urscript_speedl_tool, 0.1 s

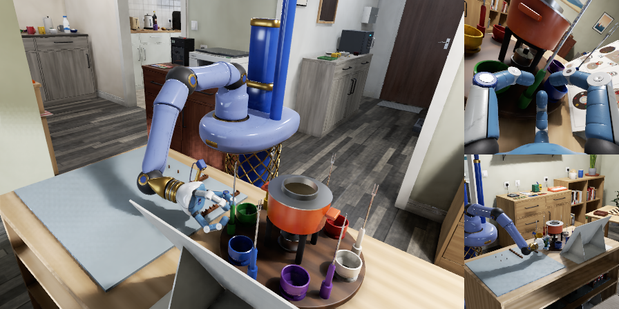R 20 446 595, 89 3 -45, -45 2 -89, 26, tips 0 -20 133, 18 11 132, -18 11 132. Base. Camera 531, 2 44 90, 100 -6 0

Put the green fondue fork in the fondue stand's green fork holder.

speedl(in_tool([-0.006, 0.004, -0.069, 0.00, 0.00, 0.00]), a=5)
rq_move(211)
set_thumb([0.000, 0.000, 0.000])
set_index([0.000, 0.000, 0.000])
set_middle([0.000, 0.000, 0.000])
set_base([0.000, 0.000, 0.00])
